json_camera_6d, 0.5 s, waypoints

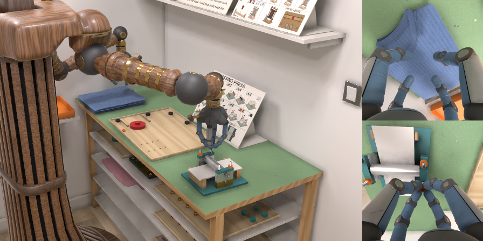R 131 101 2007, -1 92 40, 26 -38 89, 13, tips 0 -16 179, 16 0 179, 0 17 179, -16 0 179. L -348 -237 2756, -1 92 40, 63 32 -71, 70, tips 0 45 179, 45 0 179, 0 -45 179, -45 0 179. Base. Camera 1030, 1 -92 -40
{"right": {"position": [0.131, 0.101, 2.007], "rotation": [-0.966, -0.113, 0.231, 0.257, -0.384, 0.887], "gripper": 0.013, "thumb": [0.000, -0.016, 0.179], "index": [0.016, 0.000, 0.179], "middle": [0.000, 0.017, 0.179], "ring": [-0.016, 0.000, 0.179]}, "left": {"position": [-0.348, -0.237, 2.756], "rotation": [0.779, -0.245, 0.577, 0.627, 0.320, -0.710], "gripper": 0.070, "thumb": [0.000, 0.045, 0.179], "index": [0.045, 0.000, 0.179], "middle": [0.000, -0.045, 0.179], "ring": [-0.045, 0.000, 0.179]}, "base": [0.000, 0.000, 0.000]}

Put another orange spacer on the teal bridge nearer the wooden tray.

{"right": {"position": [0.131, 0.104, 2.008], "rotation": [-0.967, -0.113, 0.230, 0.256, -0.386, 0.886], "gripper": 0.000, "thumb": [0.000, -0.013, 0.178], "index": [0.012, 0.000, 0.177], "middle": [0.000, 0.013, 0.177], "ring": [-0.012, 0.000, 0.177]}, "left": {"position": [-0.349, -0.237, 2.756], "rotation": [0.784, -0.243, 0.571, 0.620, 0.322, -0.715], "gripper": 0.070, "thumb": [0.000, 0.045, 0.179], "index": [0.045, 0.000, 0.179], "middle": [0.000, -0.045, 0.179], "ring": [-0.045, 0.000, 0.179]}, "base": [0.000, 0.000, 0.000]}
